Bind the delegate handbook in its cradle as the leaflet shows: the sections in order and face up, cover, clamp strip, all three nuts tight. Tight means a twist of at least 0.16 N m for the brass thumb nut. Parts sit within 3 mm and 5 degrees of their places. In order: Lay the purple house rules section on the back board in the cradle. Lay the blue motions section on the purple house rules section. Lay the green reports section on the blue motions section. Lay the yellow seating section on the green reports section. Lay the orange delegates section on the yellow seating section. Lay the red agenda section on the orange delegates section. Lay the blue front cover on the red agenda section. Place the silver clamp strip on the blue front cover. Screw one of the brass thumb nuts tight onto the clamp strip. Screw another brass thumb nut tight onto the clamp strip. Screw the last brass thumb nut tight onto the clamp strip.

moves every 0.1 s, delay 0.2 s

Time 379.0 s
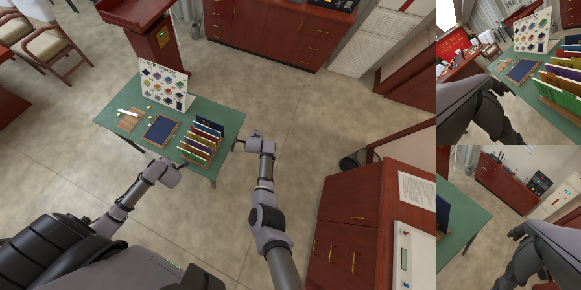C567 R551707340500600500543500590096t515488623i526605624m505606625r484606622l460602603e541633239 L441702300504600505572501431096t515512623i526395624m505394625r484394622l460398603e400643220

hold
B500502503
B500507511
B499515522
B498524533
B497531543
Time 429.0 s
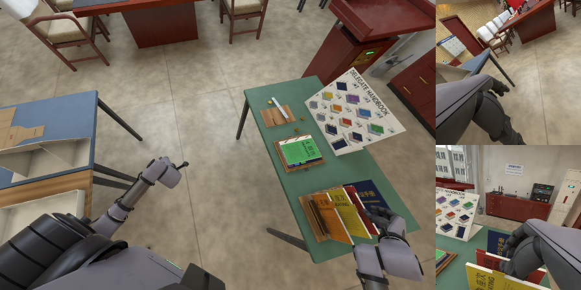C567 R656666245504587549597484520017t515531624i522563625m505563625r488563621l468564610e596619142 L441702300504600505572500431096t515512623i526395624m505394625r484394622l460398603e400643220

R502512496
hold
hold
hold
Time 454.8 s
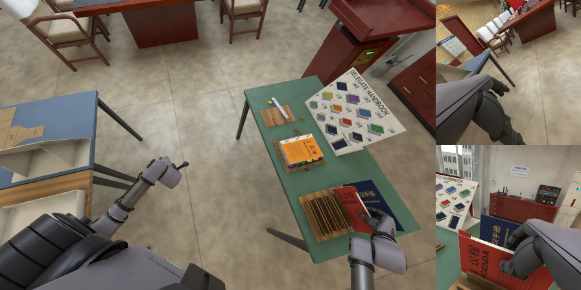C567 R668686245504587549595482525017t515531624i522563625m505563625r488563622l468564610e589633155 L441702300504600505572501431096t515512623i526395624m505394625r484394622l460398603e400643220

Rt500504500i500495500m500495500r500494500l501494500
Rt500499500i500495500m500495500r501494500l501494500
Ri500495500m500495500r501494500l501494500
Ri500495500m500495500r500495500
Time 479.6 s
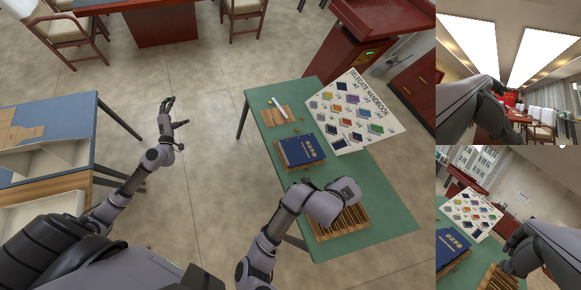C567 R613647269537591517583459538015t515531625i522561625m505562625r488562621l469563610e530652197 L462639350549526583543575451096t515512623i526395624m505394625r484394622l460398603e399644233

L536490485505529520500e502500514
L529503487499525524500e502501514
L518512491494519526500
L506519497491512528500
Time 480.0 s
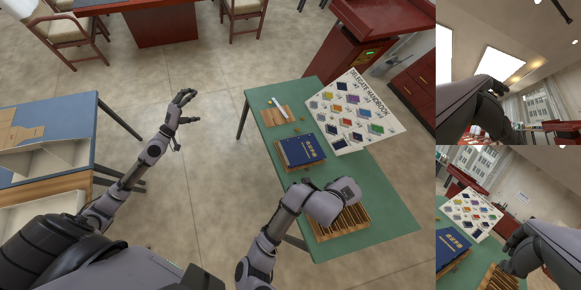C567 R613647269537591517583459537015t515531625i522561625m505562625r488562621l469563610e530652197 L482628344577528557502589455096t515512623i526395624m505394625r484394622l460398603e399643239

L494523502489505529500
L484523507488499528500
L476519510488493525500
L470515512489489522500
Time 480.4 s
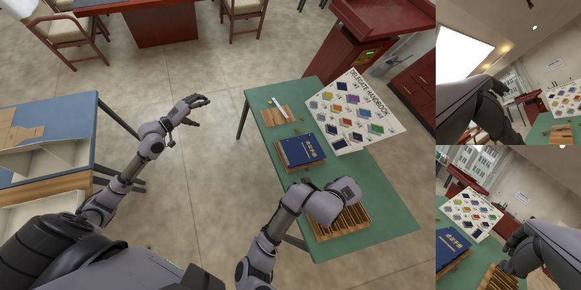C567 R613647269537591517583459538015t515531625i522561625m505562625r488562621l469563610e530652197 L485636341569563537459575448096t515512623i526395624m505394625r484394622l460398603e400643244

L469511511490486519500
L469506511492485517500
L470502510494485514500
L473500508496486511500
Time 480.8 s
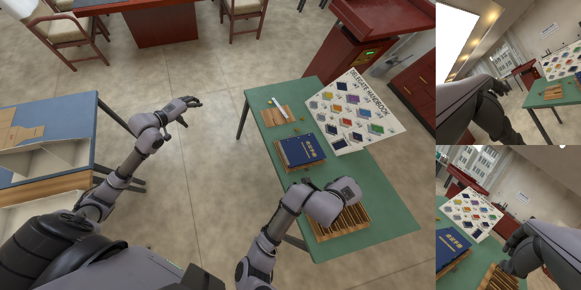C567 R613647269537591517583459538015t515531625i522561625m505562625r488562621l469563610e530652197 L472644346540586532448550431096t515512623i526395624m505394625r484394622l460398603e398641249

L478499505497488508500
L485498503498491505500
L491499502499494503500
hold
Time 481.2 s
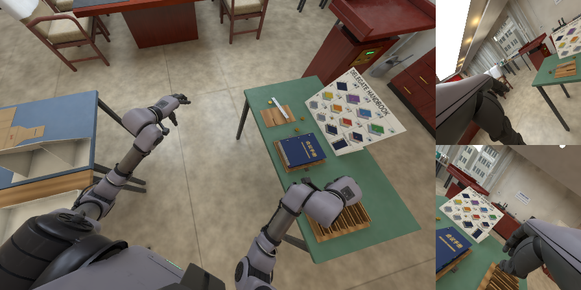C567 R613647269537591517583459538015t515531625i522561625m505562625r488562621l469563610e530652197 L460645349519593531456536418096t515512623i526395624m505394625r484394622l460398603e398640252

hold
hold
L500500500
hold
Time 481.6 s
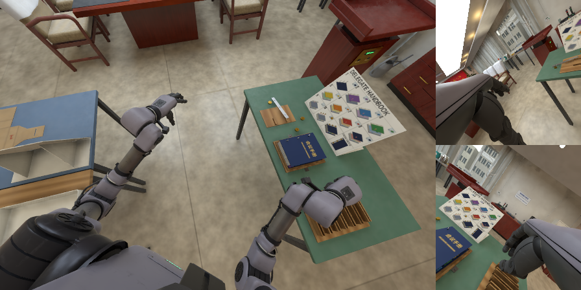C567 R613647269537591517583459538015t515531625i522561625m505562625r488562621l469563610e530652197 L458644350515594531460535415096t515512623i526395624m505394625r484394622l460398603e399641252

Lm500513500r500505501
Lm500539491r502528499l503515506
Li500501500m500556468r505559477l510546501
Lm500545454r504557451l512562476
Lm500521461r502532448l508544453
hold
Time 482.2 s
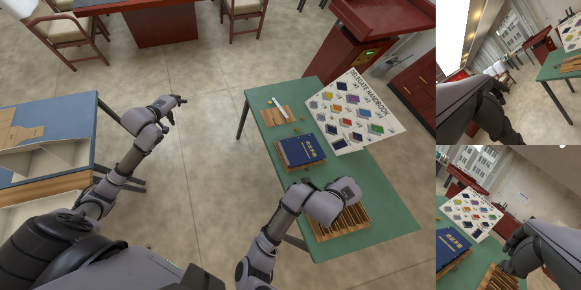C567 R613647269537591517583459538015t515531625i522561625m505562625r488562621l469563610e530652197 L458644350515594531460535415082t515512623i526395625m505435614r487428618l465419610e399640252

Lm500501494r500500491l500501482
Lr500500498l500500495
Lm500500499l500500496 B502498497
Ll500499497 B507493487
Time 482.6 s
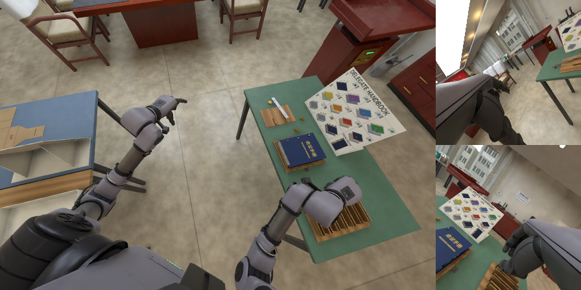C567 R613647269537591517583459538015t515531625i522561625m505562625r488562621l469563610e530652197 L458644350515594531460535415071t515512623i526396624m505456575r489460567l473463563e399640252

R501499500 B516486471
B526477453
B533470440
B538465431
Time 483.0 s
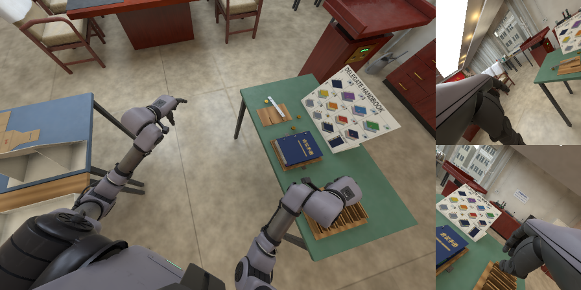C567 R613647269537591517583459537015t515531625i522561625m505562625r488562621l469563610e530652197 L457644349515594531459534415072t515512623i526396624m505456574r489460567l473462560e399640252

B538465431
B537466433
B532470440
B525477452
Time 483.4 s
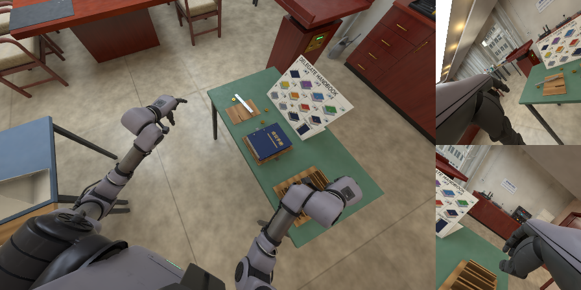C567 R613647269537591517583459538015t515531625i522561625m505562625r488562621l469563610e530652197 L458644350515594531460534415072t515512623i526396624m505456574r489460567l473462560e399641252

B517485468
B508493485
B507497489
B516495477
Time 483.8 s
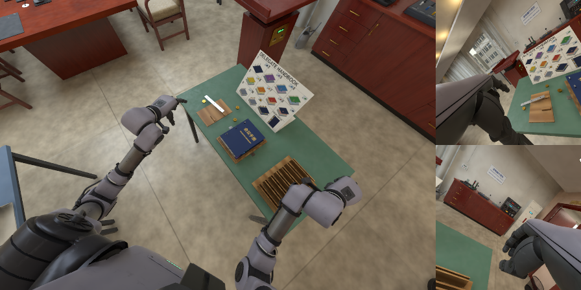C567 R613647269537591518583459538015t515531625i522561625m505562625r488562621l469563610e530652197 L458644350515594531460534415072t515512623i526396624m505456574r489460567l473462560e399641252

B529490459
B540485444
B547482434
B549481431
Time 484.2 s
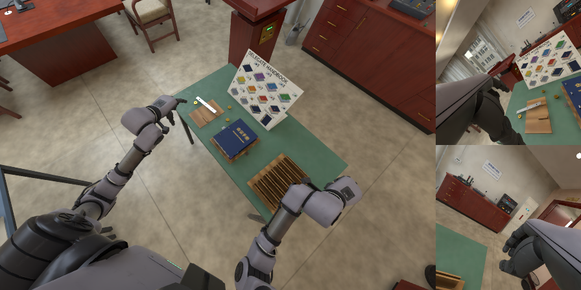C567 R613647269537591517583459538015t515531625i522561625m505562625r488562621l469563610e530652197 L457644349515594531459534415072t515512623i526396624m505456574r489460567l473462560e399640252

B548482431
B543484438
B535487449
B524491465
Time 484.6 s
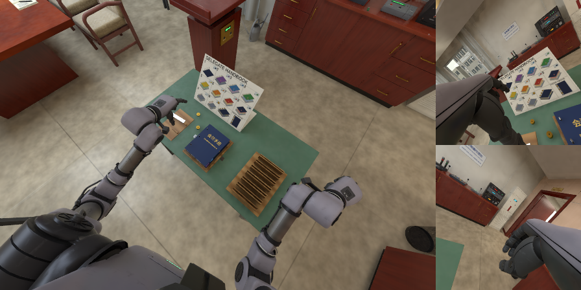C567 R613647269537591518583459538015t515531625i522561625m505562625r488562621l469563610e530652197 L458644350515594531460535415072t515512623i526396624m505456574r489460567l473462560e399641252

B512496482
hold
hold
hold
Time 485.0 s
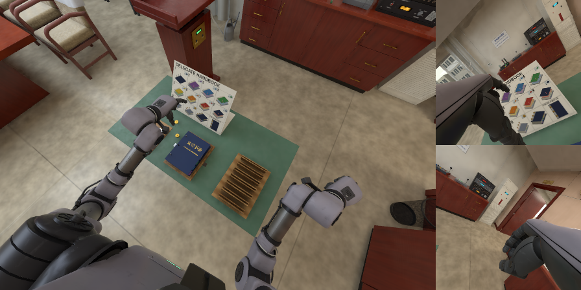C567 R613647269537591518583459538015t515531625i522561625m505562625r488562621l469563610e530652197 L458644350515594531460534415072t515512623i526396624m505456574r489460567l473462560e399641252

hold
hold
hold
hold
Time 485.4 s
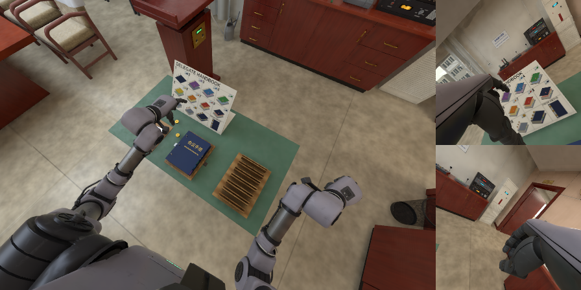C567 R613647269537591517583459538015t515531625i522561625m505562625r488562621l469563610e530652197 L458644350515594531460535415072t515512623i526396624m505456574r489460567l473462560e399640252

R500504500e500504500 L500504500e500504500
R500511500e500511500 L500511500e500511500
R500520500e500519499 L500520500e500519500
R500525500e500522498 L500525500e501523498
R500527500e500523497 L500527500e502524497
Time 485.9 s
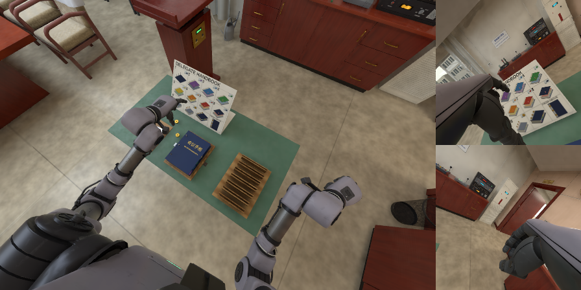C567 R613647269537591517583459537015t515531625i522561625m505562625r488562621l469563610e530652197 L458645350515594531460534415072t515512623i526396624m505456574r489460567l473462560e399641252

R500524499e500522498 L500524500e501523498
R500523500e500522499 L500522500e500522500
R500518500e500521502 L500518500e499520502
R500511500e501518505 L500511500e498516504
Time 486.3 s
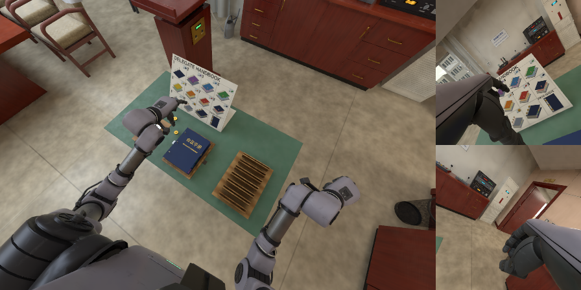C567 R613649269537591517583459538015t515531625i522561625m505562625r488562621l469563610e530652196 L458646350515594531460534415072t515512623i526396624m505456574r489460567l473462560e399641251

hold
hold
hold
hold
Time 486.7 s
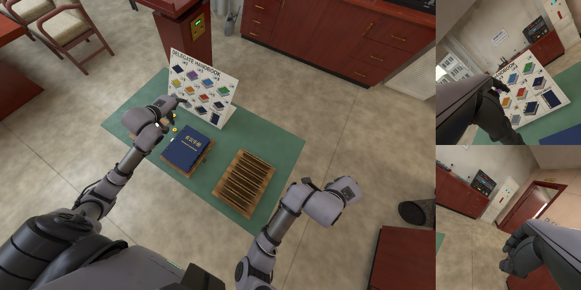C567 R613646269537591517583459538015t515531625i522561625m505562625r488562621l469563610e530652197 L458644350515594531460535415072t515512623i526396624m505456574r489460567l473462560e398640252

L499502500i500501501
L493505503499500500500t500497501i499508501
L484510507497499500500t500493501i499512501
L471518512495498501500t500490501i499512500
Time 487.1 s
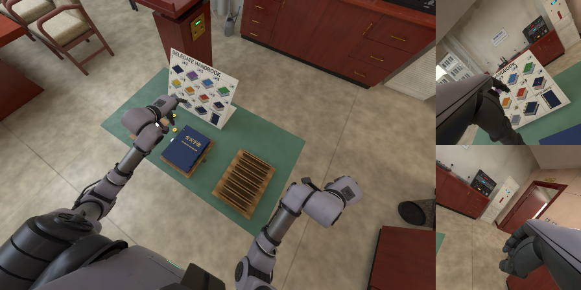C567 R613647269537591517583459538015t515531625i522561625m505562625r488562621l469563610e530652197 L457644350515594531460535415072t515512623i526395625m505456574r489460567l473462560e398640252

L462525516494498501500t500489500i499510495
L455529518493498501500t500490498i499510491
L453530519492498501500t500490493i499510487
L451532520491497501500t500490489i499509489
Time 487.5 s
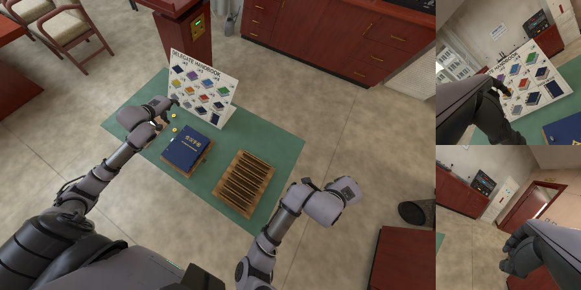C567 R613647269537591517583459538015t515531625i522561625m505562625r488562621l469563610e530652197 L447651354514596525461529412053t515502624i524411624m505456574r489460567l473462560e385630254

L451532520492497501500t500490486i499509493
L451532520492497501500t500490491i500504498
L451532520492497501500t500490495i500503499
L453531520492497501500t500496499i500504500
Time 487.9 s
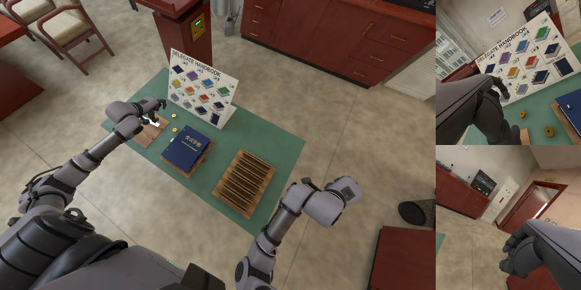C567 R613647269537591517583459538015t515531625i522561625m505562625r488562621l469563610e530652197 L427664361512598514464517408032t515487613i523425610m505456574r489460567l473462560e376619259

L453531520492497501500t500497500
L454530519493498501500t500499499i500502499
L458527517493498502500t501491498i500508497m500500498r500500498l500500498
L469522513495498502500t500499500i500500501m500501500r500500499l500500499
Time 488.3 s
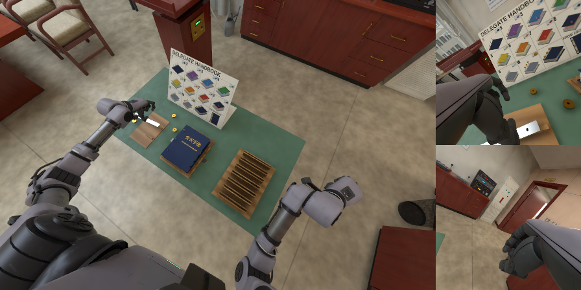C567 R613647269537591517583459538015t515531625i522561625m505562625r488562621l469563610e530652197 L407678369511599502467506406022t515479609i523430610m505456574r489460567l473462560e380619266

L482516508497499501500t500498500i500503500
L491510503t499503501i500496502m500500501r500500501l500500501
hold
hold
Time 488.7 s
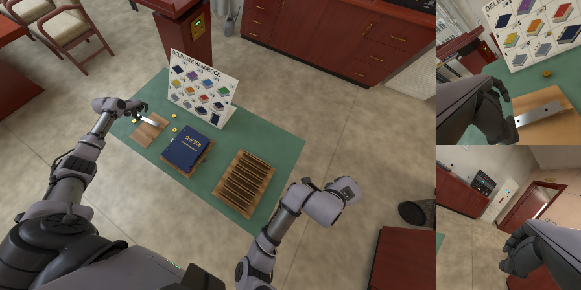C567 R613647269537591517583459537015t515531625i522561625m505562625r488562621l469563610e530652197 L393687374511599495469499405016t516476608i523433609m505457574r489460565l473462559e389621275

Li500499500
hold
hold
hold
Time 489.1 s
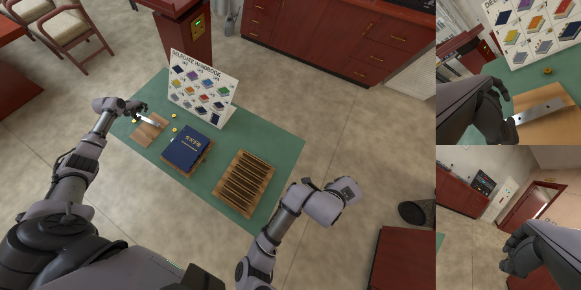C567 R613647269537591517583459538015t515531625i522561625m505562625r488562621l469563610e530652197 L392688375510599495469498405019t515477608i523430610m505457574r489460566l473462559e390621276

hold
hold
L500500499
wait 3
L499507500
L499514500
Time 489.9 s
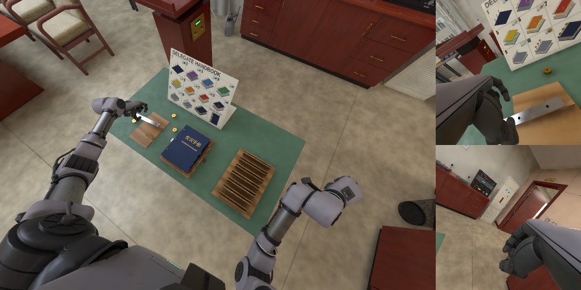C567 R613647269537591517583459538015t515531625i522561625m505562625r488562621l469563610e530652197 L392688374510599495469498405019t515477608i523430610m505457574r489460566l473462559e389621276

L499519499500500501500
L499519500500501501500
L499517500
L500512500
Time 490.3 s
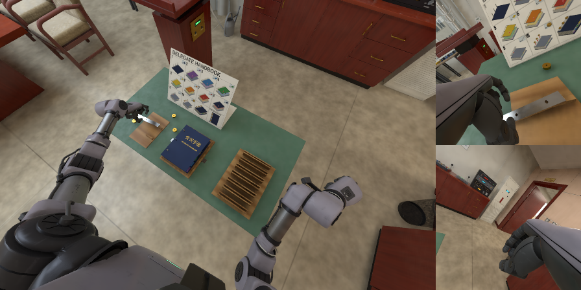C567 R613647269537591517583459538015t515531625i522561625m505562625r488562621l469563610e530652197 L392694374509599495469498405019t515477608i523430610m505457574r489460566l473462559e392623277

L500510499
R500500500 L500509499
L501508500
L501507500
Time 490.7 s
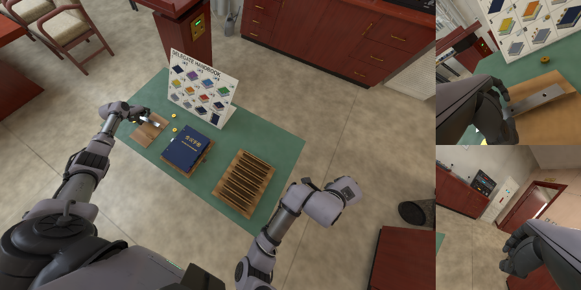C567 R613647269537591517583459538015t515531625i522561625m505562625r488562621l469563610e530652197 L392699374509599495469498405019t515477608i523430610m505457574r489460566l473462559e396624280

L501505500
hold
hold
Lt500498500i500502500
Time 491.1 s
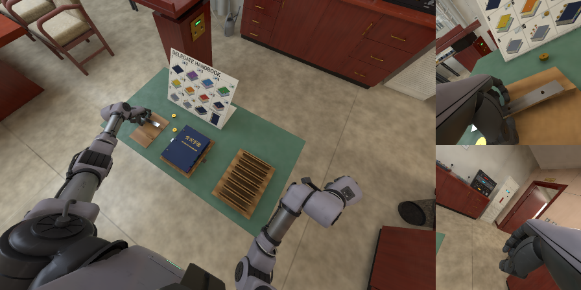C567 R613647269537591517583459538015t515531625i522561625m505562625r488562621l469563610e530652197 L392702374509599495469498405019t515477608i523430610m505457574r489460566l473462559e398624281

L499500500t500495500i499505500
hold
Li499505500
Li499505500
Lt500499500i499505500
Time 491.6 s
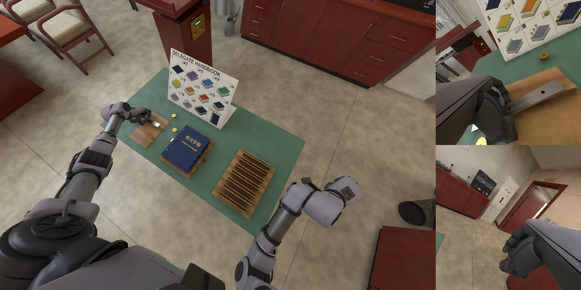C567 R613647269537591517583459538015t515531625i522561625m505562625r488562621l469563610e530652197 L392702374509599495469498405012t515473609i523435610m505457574r489460566l473462559e398624281

Lt500498500i500501500
Lt501500499i500502499
Lt501497498i500504497m500500498r500500498l500500498
Lt501495497i500507496m500500497r500500497
Lm500500497r500500497l500500497
Lt500493498i499506498m500500497r500500497
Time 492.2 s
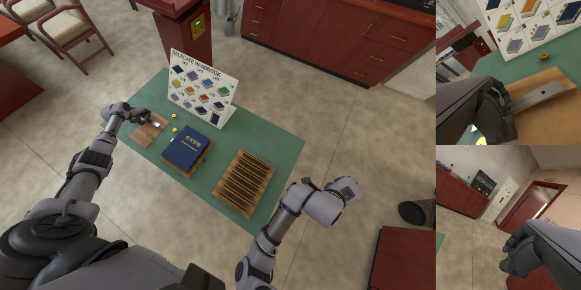C567 R613647269537591517583459538015t515531625i522561625m505562625r488562621l469563610e530652197 L392702374509599495469498405009t516472608i522439609m505456573r489460565l473462558e398624281

Lm500500497r500500497l500500498
Lm500500497r500500497l500500498
Lt502494498i500507497m500500497r500500497l500500498
hold
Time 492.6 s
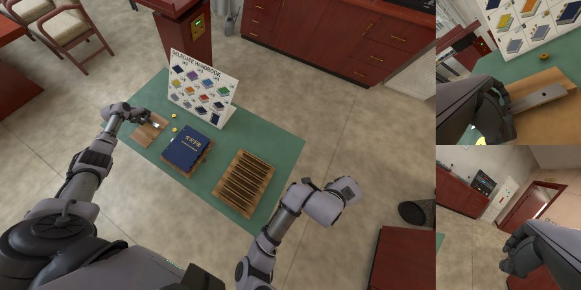C567 R613647269537591517583459538015t515531625i522561625m505562625r488562621l469563610e530652197 L392702374509599495469498405008t514471608i522440609m505456569r489460561l473462556e398624281

Lm500500497r500499497l500499498
hold
hold
L500495500m500499498r500499499l500499498
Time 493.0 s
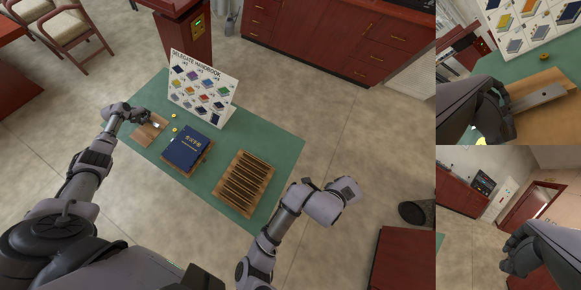C567 R613647269537591517583459538015t515531625i522561625m505562625r488562621l469563610e530652197 L392702374509599495469498405008t515471608i522440609m505456565r488459558l473462553e398624281

L500489500
L500486500
L500484500500499500500r500499499l500499500
L503480497500497500500
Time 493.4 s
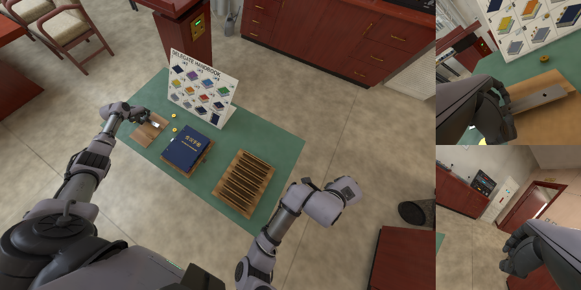C567 R613647269537591517583459538015t515531625i522561625m505562625r488562621l469563610e530652197 L392699374509599495469498405009t515471608i522440610m505455563r488458556l472461551e397624280

L507474494499494500500
L512464490499489501500
L518457486499484501500
L525462481500480501500
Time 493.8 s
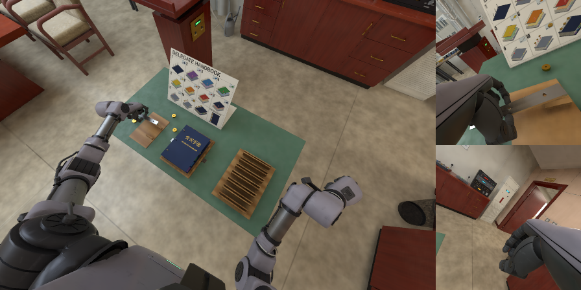C567 R613647269537591517583459538015t515531625i522561625m505562625r488562621l469563610e530652197 L394690372509599495475497403009t515471608i522440610m505455563r488457555l472460551e390623274

L530473478500477501500
L532488476499474501500
L533498476499472501500
L533503476499472502500
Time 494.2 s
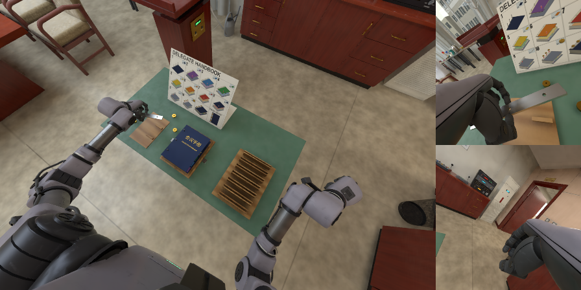C567 R613647269537591517583459538015t515531625i522561625m505562625r488562621l469563610e530652197 L404675365507600497504497400009t515471608i522440610m505455563r488457555l472460551e380620263

L533504476499472502500
L533504476499472502500
L534505475499471502500
L534504475498472503500
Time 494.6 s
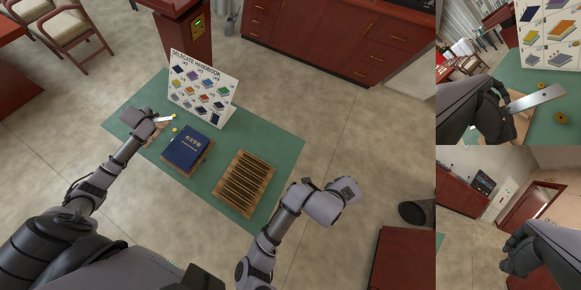C567 R613647269537591517583459537015t515531625i522561625m505562625r488562621l469563610e530652197 L417676355506600500543497410009t515471608i522440610m505455563r488457555l472460551e392635256

L534504475498472503500
L533505477498473502500
L533505477498474502500
L529504480498478502500
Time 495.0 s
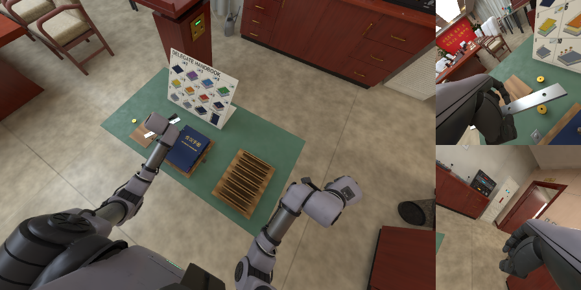C567 R613647269537591517583459537015t515531625i522561625m505562625r488562621l469563610e530652197 L431677344503600501575498433009t515471608i522440610m505455563r488457555l472460551e419649252

L524503484498482502500
L516505489499488501500
L510506494499493501500
L504504497499497500500
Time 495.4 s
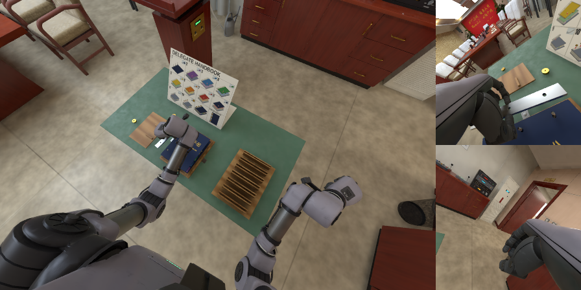C567 R613647269537591517583459537015t515531625i522561625m505562625r488562621l469563610e530652197 L441679337501600500591500459009t515471608i522440609m505455563r488457555l472460551e440652250

hold
L500500500
hold
hold
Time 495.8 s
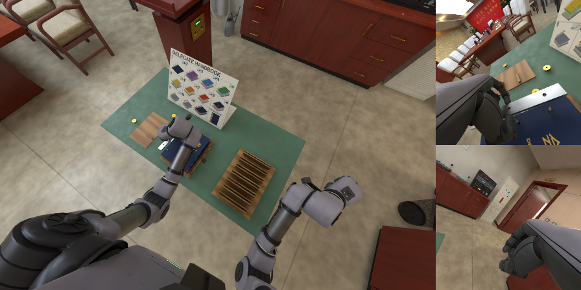C567 R613647269537591517583459538015t515531625i522561625m505562625r488562621l469563610e530652197 L443680335501600500593499462009t515471608i522440610m505455563r488457555l472460551e444652250

hold
L502503497500499499500
L504507494500498498500
L506509492500498498500
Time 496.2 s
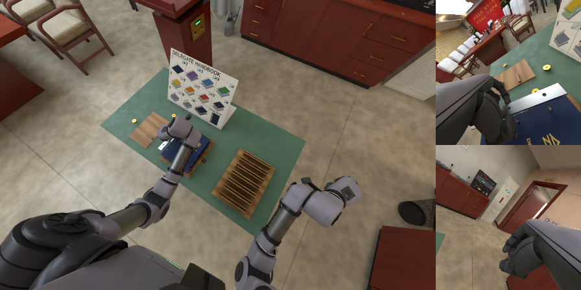C567 R613647269537591517583459538015t515531625i522561625m505562625r488562621l469563610e530652197 L443680335501600500593499462009t515471608i522440610m505455563r488457555l472460551e444652250

L506509494501498498500
L503507497
L500506499
L499504499
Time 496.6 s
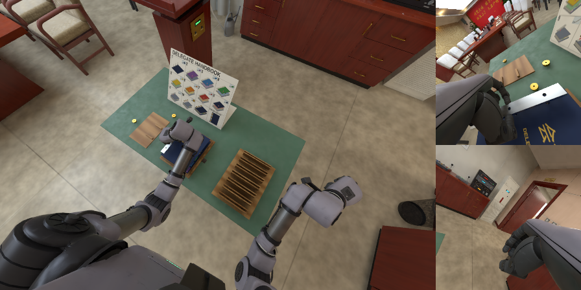C567 R613647269537591517583459538015t515531625i522561625m505562625r488562621l469563610e530652197 L445684333504600500594497465009t515471608i522440610m505455563r488457555l472460551e445652247

L500502499
L501501499
L502501500
L501502501
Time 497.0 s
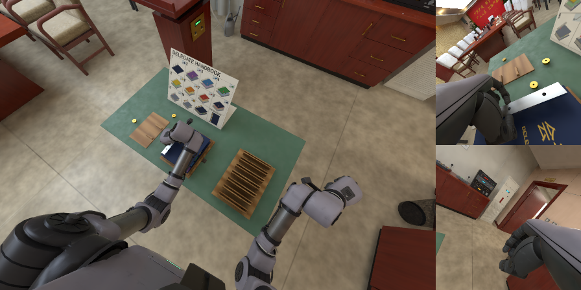C567 R613647269537591517583459538015t515531625i522561625m505562625r488562621l469563610e530652197 L445685332504600500594497465009t515471608i522440610m505455563r488457555l472460551e445652246

hold
L499502501
hold
L499502500
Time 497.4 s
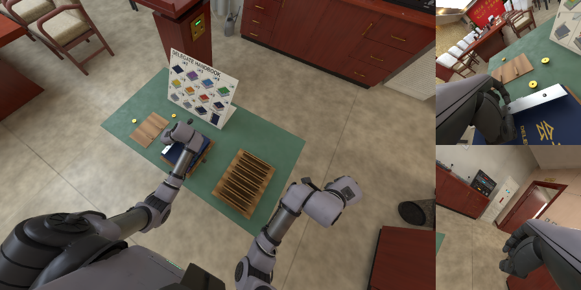C567 R613647269537591517583459538015t515531625i522561625m505562625r488562621l469563610e530652197 L445686333504600500594497465009t515471608i522440610m505455563r488457555l472460551e445652246

L500503499
hold
hold
hold
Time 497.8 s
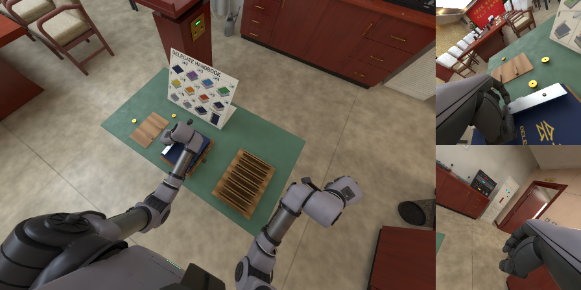C567 R613647269537591517583459538015t515531625i522561625m505562625r488562621l469563610e530652197 L445687332504600500594497465009t515471608i522440610m505455563r488457555l472460551e445652246

L501502501
L501505500t501495499i500505498
L500504500t500498499i500502499
Lt500501500i500499500
